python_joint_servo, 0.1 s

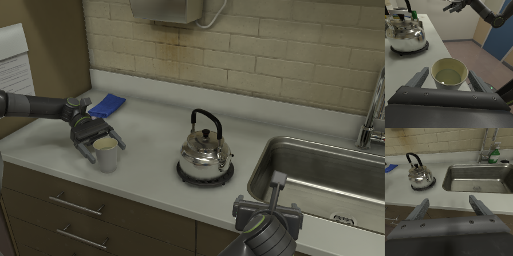R joints 26 1 93 49 -70 136, 628 -40 158, 52 75 -41, 82 -57 0, 100. L joints -16 58 81 134 -72 75, 371 431 66, 39 -84 -37, -91 -42 0, 100. Torso joints 832. Camera 255 -524 661, 34 81 -48, 93 -37 2
right.servo_j([0.447, 0.016, 1.630, 0.860, -1.217, 2.367])
right.gripper.move(0.100)
left.servo_j([-0.271, 1.013, 1.410, 2.338, -1.250, 1.317])
left.gripper.move(0.100)
torso.move(0.832)

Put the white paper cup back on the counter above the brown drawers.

right.servo_j([0.446, 0.016, 1.631, 0.859, -1.218, 2.367])
left.servo_j([-0.305, 1.079, 1.384, 2.423, -1.278, 1.271])
